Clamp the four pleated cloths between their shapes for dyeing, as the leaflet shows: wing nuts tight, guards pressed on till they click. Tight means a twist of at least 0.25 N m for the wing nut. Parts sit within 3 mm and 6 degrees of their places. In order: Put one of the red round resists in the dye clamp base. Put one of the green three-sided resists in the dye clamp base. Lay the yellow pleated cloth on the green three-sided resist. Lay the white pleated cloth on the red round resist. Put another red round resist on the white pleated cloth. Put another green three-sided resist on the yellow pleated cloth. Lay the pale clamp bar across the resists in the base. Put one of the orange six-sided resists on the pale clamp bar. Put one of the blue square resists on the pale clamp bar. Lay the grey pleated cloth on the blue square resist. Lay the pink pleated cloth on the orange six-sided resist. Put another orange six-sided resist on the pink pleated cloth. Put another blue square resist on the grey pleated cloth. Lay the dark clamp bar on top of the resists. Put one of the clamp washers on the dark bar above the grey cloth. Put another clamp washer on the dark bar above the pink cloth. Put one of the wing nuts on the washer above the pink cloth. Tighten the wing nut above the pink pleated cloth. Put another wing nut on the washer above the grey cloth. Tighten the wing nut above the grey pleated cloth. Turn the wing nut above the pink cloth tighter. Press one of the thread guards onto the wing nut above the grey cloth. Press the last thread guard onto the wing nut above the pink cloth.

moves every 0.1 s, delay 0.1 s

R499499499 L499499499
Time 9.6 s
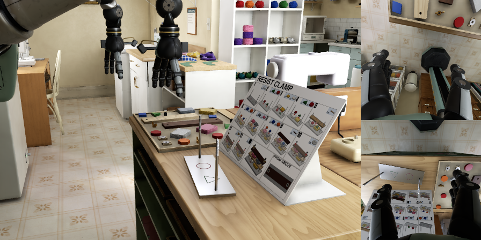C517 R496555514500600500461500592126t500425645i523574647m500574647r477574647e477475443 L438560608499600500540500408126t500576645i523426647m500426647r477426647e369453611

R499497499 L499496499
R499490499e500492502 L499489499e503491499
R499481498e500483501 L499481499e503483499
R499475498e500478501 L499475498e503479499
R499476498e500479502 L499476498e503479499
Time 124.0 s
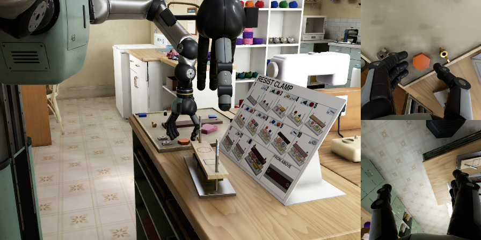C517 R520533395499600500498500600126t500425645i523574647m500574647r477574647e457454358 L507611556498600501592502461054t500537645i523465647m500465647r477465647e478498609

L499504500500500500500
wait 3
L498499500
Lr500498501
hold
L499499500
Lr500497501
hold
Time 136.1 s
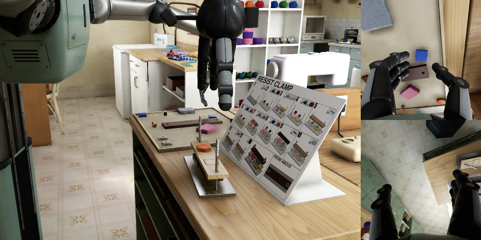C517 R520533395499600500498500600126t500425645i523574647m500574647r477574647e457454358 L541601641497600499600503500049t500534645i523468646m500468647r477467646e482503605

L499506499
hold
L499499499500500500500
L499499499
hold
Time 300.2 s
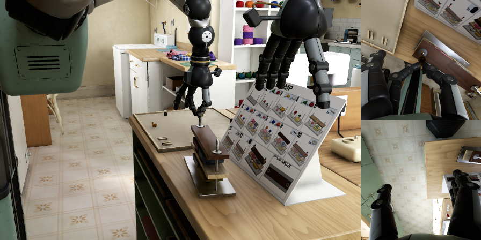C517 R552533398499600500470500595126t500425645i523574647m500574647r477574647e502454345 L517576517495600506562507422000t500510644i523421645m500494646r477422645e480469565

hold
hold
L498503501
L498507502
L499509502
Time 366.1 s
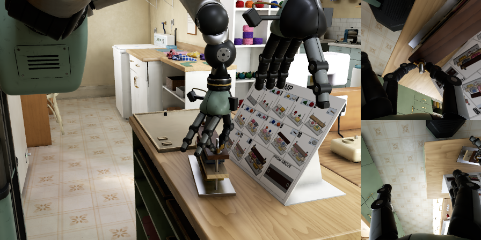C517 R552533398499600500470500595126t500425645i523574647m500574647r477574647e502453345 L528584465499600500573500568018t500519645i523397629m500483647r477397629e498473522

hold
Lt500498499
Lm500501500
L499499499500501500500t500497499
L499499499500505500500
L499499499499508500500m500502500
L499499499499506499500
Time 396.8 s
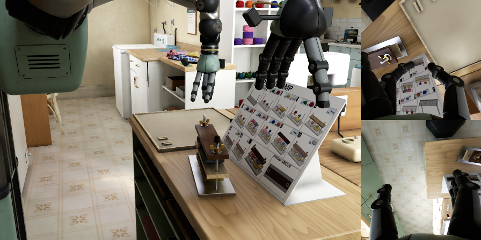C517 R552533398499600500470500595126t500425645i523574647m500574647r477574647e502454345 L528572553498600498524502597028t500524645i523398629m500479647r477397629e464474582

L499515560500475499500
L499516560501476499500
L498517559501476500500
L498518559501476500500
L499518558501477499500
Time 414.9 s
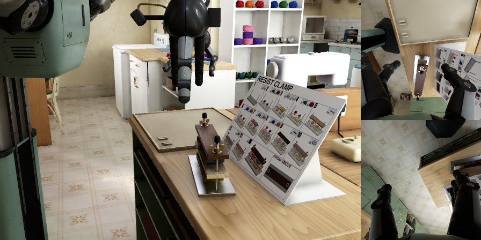C517 R507533407499600500505500600126t500425645i523574647m500574647r477574647e441453374 L517550548497600500599503512090t500555645i523397629m500447647r477398629e480455608

hold
hold
hold
hold
hold
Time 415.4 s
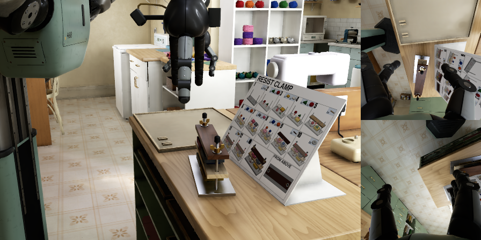C517 R507533407499600500505500600126t500425645i523574647m500574647r477574647e441453374 L517550548497600500599503512090t500555645i523397629m500447647r477398629e480455608

done
